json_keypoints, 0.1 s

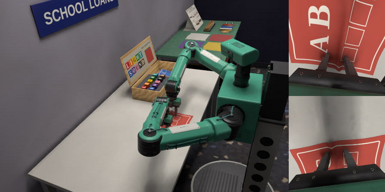R 453 -31 13, 0 0 -100, -100 -4 0, 42. L 442 169 13, 0 1 -100, -100 -3 0, 41. Base. Camera 14 1220 961, 39 -76 -52, -91 -42 -7
{"right": {"points": [452.6, -31.4, 133.3, 483.2, -29.8, 13.3, 421.8, -32.1, 13.3]}, "left": {"points": [441.6, 167.7, 133.3, 410.9, 167.6, 13.3, 472.3, 169.7, 13.3]}, "base": [0.0, 0.0, 0.000]}

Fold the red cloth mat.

{"right": {"points": [453.2, -31.3, 129.6, 483.0, -29.9, 9.5, 423.1, -32.1, 9.6]}, "left": {"points": [441.4, 168.3, 129.4, 411.3, 168.0, 9.5, 471.2, 170.0, 9.4]}, "base": [0.0, -0.1, 0.000]}
